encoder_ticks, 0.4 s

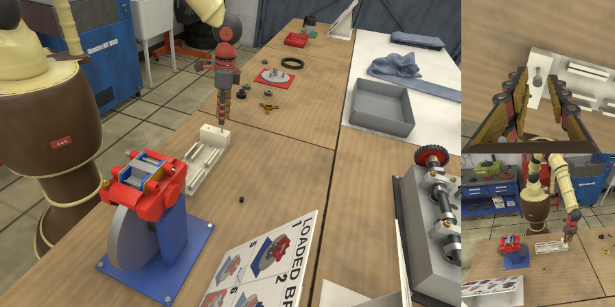R joints -41 29 33 71 0 46 0, 525 434 127, -1 0 -100, 65 -76 0, 26. Torso joints 255. Base. Camera 1060 -91 605, -51 56 -65, 69 72 7
1580,2381,2429,2861,2053,2568,2048,26,255,0,0,2048

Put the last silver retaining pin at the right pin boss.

1581,2379,2430,2862,2056,2566,2045,0,255,0,0,2048
